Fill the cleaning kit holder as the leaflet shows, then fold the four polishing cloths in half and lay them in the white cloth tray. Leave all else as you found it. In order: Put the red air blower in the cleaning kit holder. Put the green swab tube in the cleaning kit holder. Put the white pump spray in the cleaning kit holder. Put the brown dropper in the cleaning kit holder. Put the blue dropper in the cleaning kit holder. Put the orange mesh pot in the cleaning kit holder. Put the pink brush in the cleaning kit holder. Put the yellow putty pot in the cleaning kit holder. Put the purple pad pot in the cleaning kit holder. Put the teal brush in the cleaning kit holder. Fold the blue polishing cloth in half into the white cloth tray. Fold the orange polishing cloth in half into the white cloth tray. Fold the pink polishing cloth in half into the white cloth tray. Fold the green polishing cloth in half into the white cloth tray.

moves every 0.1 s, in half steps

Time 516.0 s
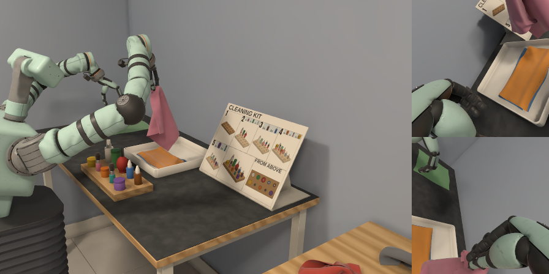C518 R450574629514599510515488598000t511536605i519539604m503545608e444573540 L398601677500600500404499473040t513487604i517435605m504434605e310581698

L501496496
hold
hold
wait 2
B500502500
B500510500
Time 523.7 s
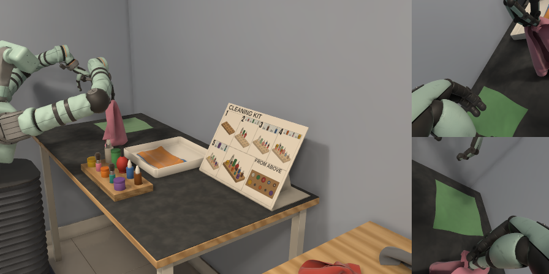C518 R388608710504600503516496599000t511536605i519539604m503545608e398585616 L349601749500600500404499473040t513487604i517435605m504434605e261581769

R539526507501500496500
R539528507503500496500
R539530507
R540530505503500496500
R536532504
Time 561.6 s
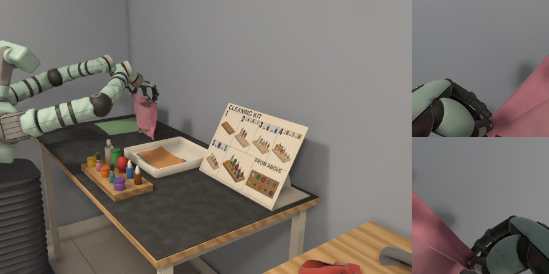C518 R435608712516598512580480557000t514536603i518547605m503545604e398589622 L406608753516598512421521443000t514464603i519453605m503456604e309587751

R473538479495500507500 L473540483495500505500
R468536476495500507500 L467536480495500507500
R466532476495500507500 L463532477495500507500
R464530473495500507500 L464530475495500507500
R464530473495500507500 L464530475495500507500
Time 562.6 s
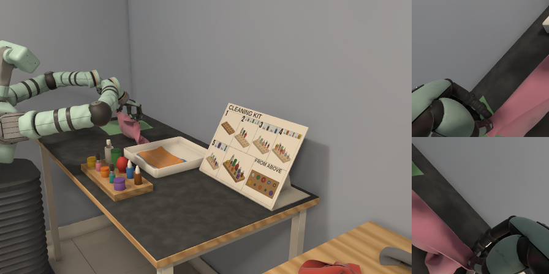C518 R417628699506600505581492558000t514536603i518547605m503545604e401594609 L388627740506600505419508442000t514464603i519453605m503456604e300592760

R464532473497500504500 L464532475497500504500
R466532474497500504500 L462532475497500504500
R464532475497500504500 L462532475497500504500
R464532475497500504500 L464532475497500506500
R464532473497500504500 L464532475
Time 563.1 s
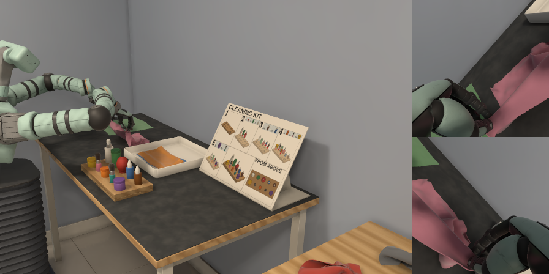C518 R407637692504600503582495558000t514536603i518547605m503545604e401597604 L378637733503600503419504442000t514464603i519453605m503456604e297595762

R464530473497500504500 L464532475497500504500
R466530476497500504500 L464532475497500504500
R468530476497500504500 L467530478497500504500
R469526478497500504500 L471526481497500504500
R474522483 L474520483
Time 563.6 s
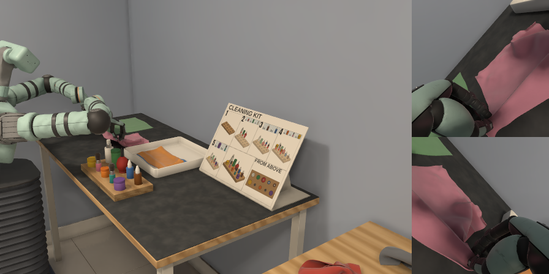C518 R399646686501600501582499558000t514536603i518547605m503545604e402599600 L370646727501600501419501442000t514464603i519453605m503456604e295597764

R480516486498500502500 L478516486
R486508489 L485510491498500502500
R491504494 L491504494
L494500497
hold
R498496498
hold
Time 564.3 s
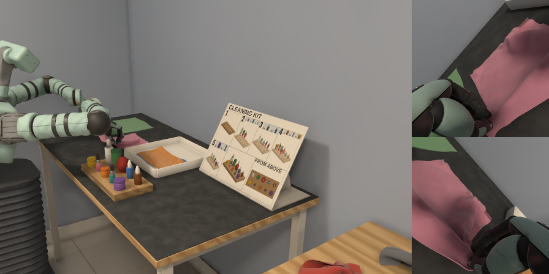C518 R396649684500600500582500558000t514536603i518547605m503545604e402600599 L367649726500600500419500442000t514464603i519453605m503456604e294598764

hold
R498492500 L496492499
R498486500 L496488499
R498478498 L496478499
R496470497 L496468497
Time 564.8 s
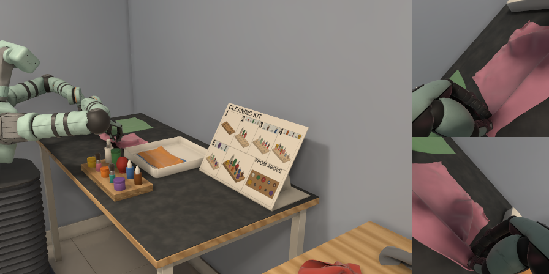C518 R396646684500600501582500558000t514536603i518547605m503545604e401599599 L367645725500600500419500442000t514463603i519453605m503456604e294597764

R497458495 L496458497
R497450495 L496450497
R496444497500498502500 L496444497
R496442497 L494442499
R496442497 L494442497
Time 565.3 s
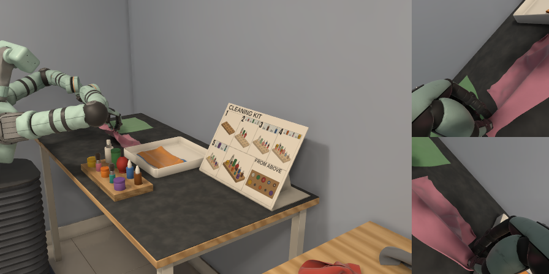C518 R396632684499600500581500558000t514536603i518547605m503545604e400592598 L366632725500600500419500442000t514463603i519453605m503456604e293589763

R495440495 L493442495
R491440492 L489442494
R486444489 L485442491
R482444487 L482444489
R480446486 L478446486
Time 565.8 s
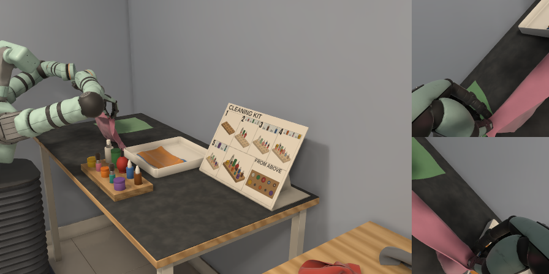C518 R393616681499600501581500558000t514536603i518547605m503545604e398583597 L363617723500600500419500442000t514463603i519453605m503456604e290579761

R478448484 L478448484
R478446484 L478448486
R478446484 L476446486
R478448484 L476446484
R476448484 L474450483
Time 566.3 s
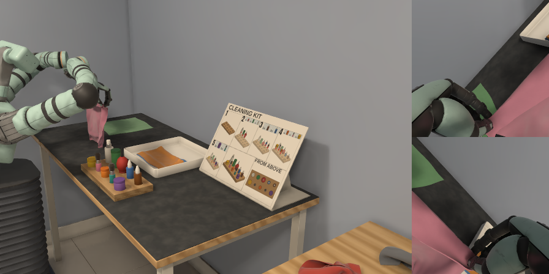C518 R387602677499600501581500558000t514536603i518547605m503545604e394575595 L357602718500600500419500442000t514463603i519453605m503456604e286569758

R476458484 L476460484
R484494489 L483496491
R495532495 L494532499
R509548506 L509548508
R520548514 L520548514
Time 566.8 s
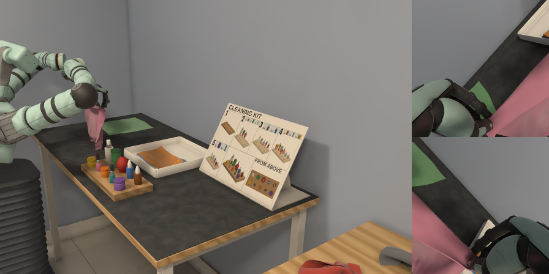C518 R386607677499600500581500558000t514536603i518547605m503545604e394574593 L356607718500600500419500442000t514463603i519453605m503456604e286569758

R529540521 L529538521
R534532524 L534530526e522544512
R536528527 L536528529
R538526529 L538526529
R540524527500500498500 L538524529
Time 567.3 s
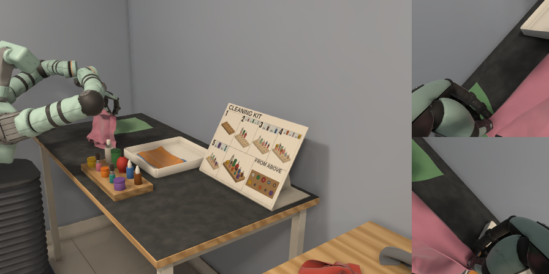C518 R396616684499600500581501558000t514536603i518547605m503545604e398582598 L367616725499600500419499442000t514463603i519453605m503456604e291578761

R540526527 L538526529
R540526527 L538526529
R538528527 L538526529
R538530527 L538528529
R536532527 L536532527
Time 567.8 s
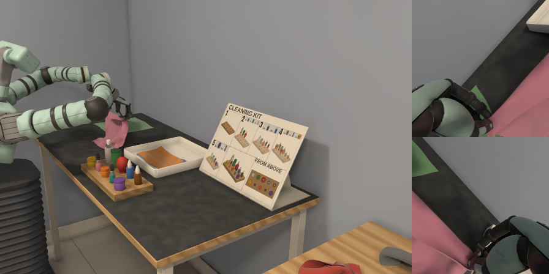C518 R407624692499600500581501558000t514536603i518547605m503545604e400589604 L378624733499600500419499442000t514463603i519453605m503456604e296586761

R532536524 L532534526
R531538522 L530536524
R531540522 L528540523
R529542521 L528542523
R529542521 L529540521
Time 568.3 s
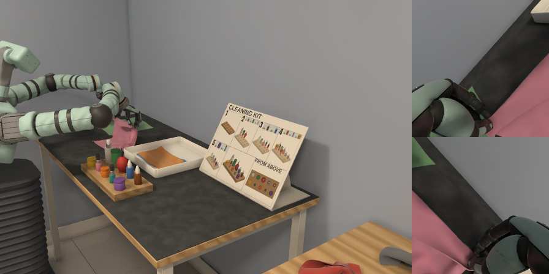C518 R416635698499600500581501558000t514536603i518547605m503545604e401597609 L387635739499600500419499442000t514463603i519453605m503456604e300595760

R529542521 L529540521
R529542519 L529540521
R529540519 L527540521
R529542519 L526542523
R527542519 L527542521
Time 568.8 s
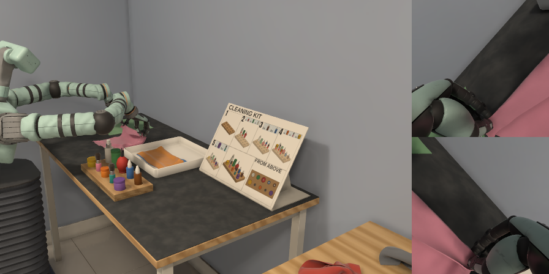C518 R424647704499600500581501558000t514536603i518547605m503545604e401605615 L395647745499600500419499442000t514463603i519453605m503456604e305603758

R525542519 L525540521
R524538516 L523536518
R520532514 L518532513
R514524511 L512524512
R509516506 L509516508
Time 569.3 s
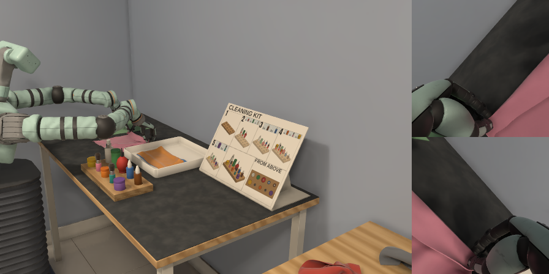C518 R430656709499600500581501558000t514536603i518547605m503545604e401611620 L401656750500600500419500442000t514463603i519453605m503456604e308610755

R504508503 L503508505
R502502500 L500502502
hold
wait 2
Rt500503499i499497499m501501500 Lt500497499i499504498m500498500
Rt499493501i499504500m500507501 Lt499507501i499497500m500492501
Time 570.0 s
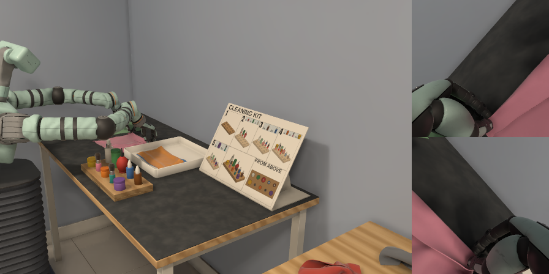C518 R431657709500600500581500558000t514536603i518548605m503545604e400612621 L402657750500600500419500442000t514463603i518452605m503455604e309611754

Rt499487502i499509501m500511501 Lt499514502i499491500m500488501
Rt499486502i500509501m500511501 Lt499515502i499491501m500489501
Ri500507500m500508500 Lt500510501m500494501
Rt500496500i500502500m500503500 Lt500504500i500497500
hold
hold
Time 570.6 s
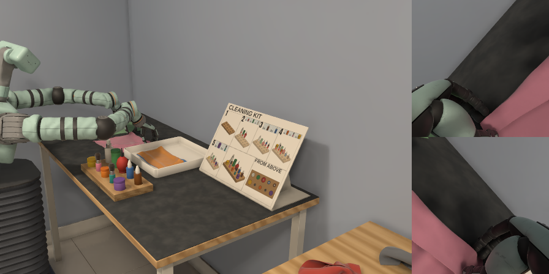C518 R431657709500600500581500558022t513523604i518557606m503557605e400612620 L402657750500600500419500442022t513478604i517443605m503443606e309611754

hold
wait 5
R496498497502500498500 L496498497502500498500
R496500497503500494500 L496500497503500494500
R496502499503500492500 L496502497503500494500
R496502499 L496502497503500496500
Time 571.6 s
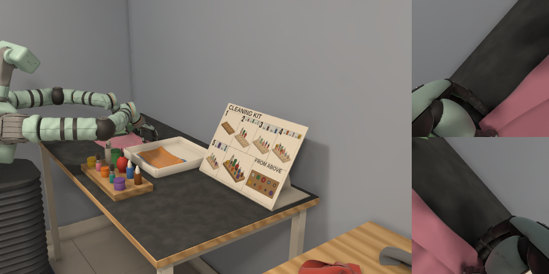C518 R431658709503600502581496558022t513523604i518557606m503557605e401612619 L402658750503600502419503442022t513478604i517443605m503443606e308611755

R498500498502500498500 L498500500503500496500
L498498500
R498498500500500498500
hold
hold
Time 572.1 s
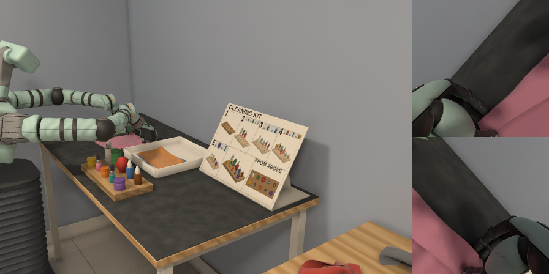C518 R431658709504600503581495558022t513522604i518557606m503557605e401613619 L402658750504600503419505442022t513478604i517443605m503443606e308612755

Rt500499500 L498498500
R500500500 L500498500
R502500500 L502500502
R506502503 L505500505
R509502508 L509500508
R512502510t499502500 L513500508
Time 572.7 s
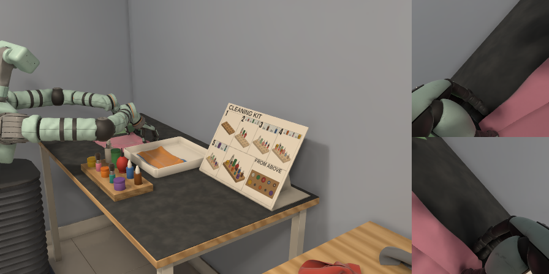C518 R432658710504600503581495558025t513519605i518557606m503557605e400613620 L403658751504600503419505442024t513480604i517443605m503443606e309612754

R516502511t499503500 L514500511t500498500
R517502509t500505500 L514500513t500497500
R517502509 L514500511t500496500
R514500511t500507499 L514500511
R514500511t500508499 L514500511t501494499
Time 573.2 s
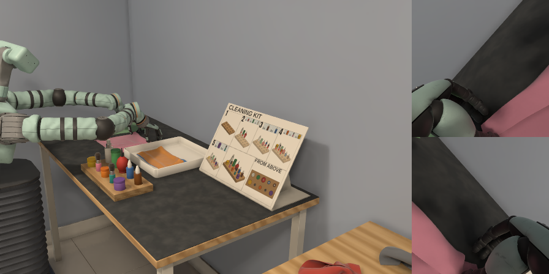C518 R436658713504600503581495558026t512518605i518557606m503557605e399614624 L407658754504600503419505442026t512482605i517443605m503443606e312613751

R516500511t501508499 L514500511t501493499
R514500511t501507499 L514500513
R512498510t501506499 L512498512t501493499
R513498508t501505499 L510498510t501493499
R507498505 L509498508t501494499
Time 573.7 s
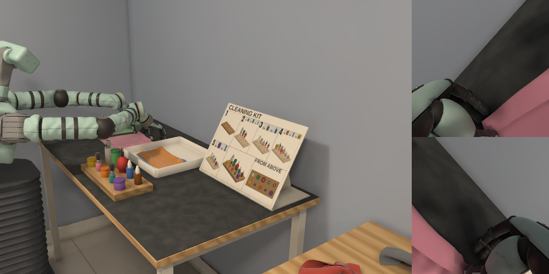C518 R440658715504600503581495558019t513525604i518557606m503557605e398614629 L411658757504600502419505442022t513478605i517443605m503443606e315613748

R504498503t501502500
R502498500500502500500t500501500 L500498500t500496499
Rt501500500
Rt500499500 Lt500499500
Lt499500500
Rt500499500 L496496499t500501500
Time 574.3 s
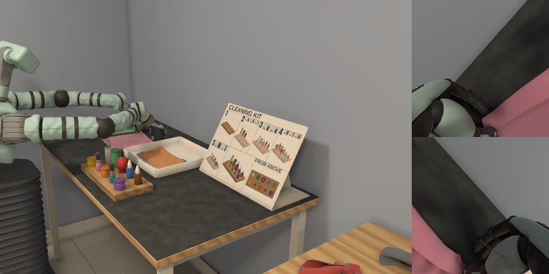C518 R441658716504600503582495558019t513525604i518557606m503557605e398614629 L412658757504600503419505442019t513474604i517443605m503443606e316613747

R496492499t500498500 L496490499t499502500
R496484499 L496484497500500502500t499503500
R496472497500500502500t500498500 L495472495
R495460495 L493460495497500504500t500502500
R487448494497498504500 L487448492497500504500
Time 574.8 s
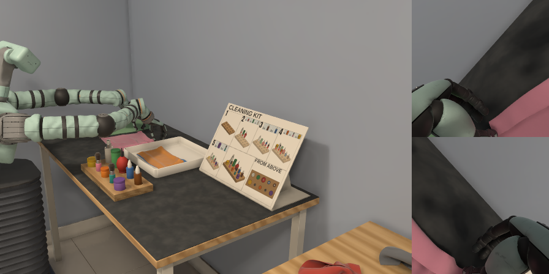C518 R441653716503600502582496558022t513522604i518557606m503557605e398611629 L411653757502600502419503442021t512477604i517443605m503443606e316610747

R480444488497498506500 L480444486497500504500
R467450478497500504500 L469450478497500504500
R457460470 L458456470
R451466465 L451464465
R448470462 L448472462e471480525
